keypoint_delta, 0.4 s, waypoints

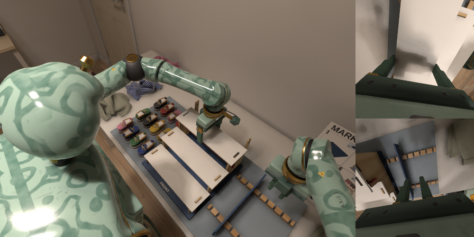R 289 588 214, 0 100 0, 65 0 -76, 26. L 112 621 456, 0 100 0, -75 0 -66, 93. Base. Camera 799, -2 76 65, 100 2 0

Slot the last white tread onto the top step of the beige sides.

R500500500 L501502501507500507492500493 B500500500
